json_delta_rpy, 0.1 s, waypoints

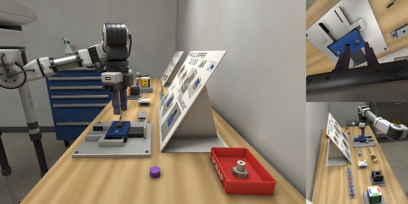R 734 -88 888, 0 0 -100, 15 99 0, 34. Base. Camera 937 -595 1065, -18 94 -28, 98 18 -1

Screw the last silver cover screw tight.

{"arm": {"position": {"x": 1.0, "y": -4.3, "z": 10.8}, "rotation": {"roll": -0.1, "pitch": 1.6, "yaw": 25.6}}, "base": {"forward": 0.0, "left": 0.4, "turn_left": 0.0}}
